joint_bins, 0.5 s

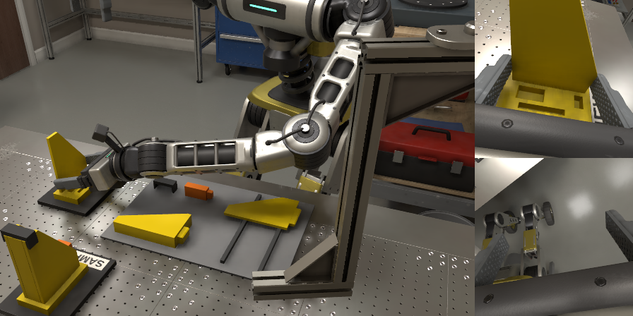R joints -8 127 26 111 -50 90 -148, 345 -313 1119, 0 0 -100, 0 -100 0, 110. L joints 57 10 -77 67 -75 19 -51, 544 -151 854, 32 -88 -35, -94 -34 0, 89. Torso joints 380. Base. Camera 959 661 1422, -64 -55 -53, -66 75 0

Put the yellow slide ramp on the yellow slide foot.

128 128 128 128 128 128 128 255 128 128 128 128 128 128 127 232 128 128 128 128
